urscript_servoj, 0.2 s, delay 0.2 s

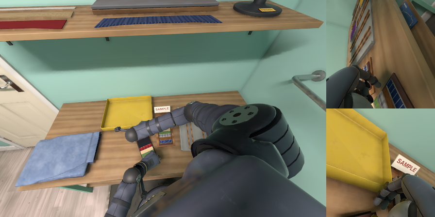R joints 38 30 -80 88 11 -95 121, 471 -214 59, -1 -7 -100, 55 -83 5, 19, tips 15 31 124, 24 64 125, 7 65 125, -10 41 63, -21 39 58. L joints 3 6 -58 87 24 -40 -69, 313 -142 31, 48 -15 -87, 30 95 0, 47, tips 15 -5 125, 15 -90 126, 6 -43 74, -10 -40 66, -21 -39 59. Torso joints 871. Base. Head -42 52. Camera 106 -50 795, 46 -41 -79, -67 -74 0
servoj([0.6560, 0.5181, -1.4007, 1.5344, 0.1980, -1.6569, 2.1165]) # right
rq_move(206) # right
set_thumb([0.015, 0.031, 0.124]) # right
set_index([0.024, 0.064, 0.125]) # right
set_middle([0.007, 0.065, 0.125]) # right
set_ring([-0.010, 0.041, 0.063]) # right
set_little([-0.021, 0.039, 0.058]) # right
servoj([0.0536, 0.0978, -1.0166, 1.5134, 0.4177, -0.6963, -1.2090]) # left
rq_move(131) # left
set_thumb([0.015, -0.005, 0.125]) # left
set_index([0.015, -0.090, 0.126]) # left
set_middle([0.006, -0.043, 0.074]) # left
set_ring([-0.010, -0.040, 0.066]) # left
set_little([-0.021, -0.039, 0.059]) # left
set_torso([0.871])
set_base([0.000, 0.000, 0.0000])
set_head([-0.7347, 0.9060])

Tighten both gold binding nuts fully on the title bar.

servoj([0.6625, 0.6082, -1.4966, 1.6450, 0.1156, -1.5077, 1.9890]) # right
rq_move(180) # right
set_thumb([0.015, 0.025, 0.124]) # right
set_index([0.024, 0.069, 0.125]) # right
set_middle([0.006, 0.068, 0.125]) # right
set_ring([-0.010, 0.040, 0.065]) # right
set_little([-0.021, 0.039, 0.060]) # right
servoj([0.0573, 0.0943, -1.0155, 1.5141, 0.4181, -0.7012, -1.2071]) # left
rq_move(145) # left
set_thumb([0.016, -0.004, 0.125]) # left
set_index([0.015, -0.084, 0.126]) # left
set_middle([0.006, -0.043, 0.075]) # left
set_ring([-0.011, -0.040, 0.066]) # left
set_little([-0.021, -0.039, 0.060]) # left
set_base([0.000, 0.000, -0.0001])
